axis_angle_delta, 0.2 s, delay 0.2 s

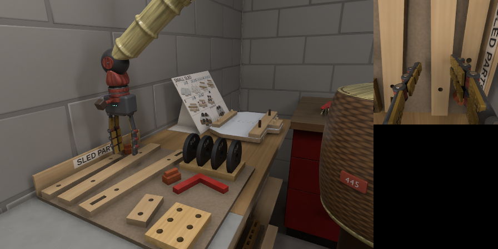R 651 -453 86, -1 0 -100, 71 -70 -1, 57. Base. Camera 707 321 390, -32 -90 -29, -94 34 -3

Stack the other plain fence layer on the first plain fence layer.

position: 2.9 0.5 -0.2; rotation: 0.02 -0.09 -1.00 3.4
